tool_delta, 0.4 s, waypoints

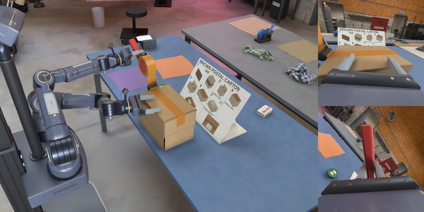R -94 757 1453, 86 0 51, 27 -85 -45, 22. L -15 879 1163, 96 5 27, 27 0 -96, 100. Base. Camera 1083, 0 61 79, 100 -1 0

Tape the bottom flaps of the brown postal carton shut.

R499493501500500497478 L490500502500496500501 B500500500
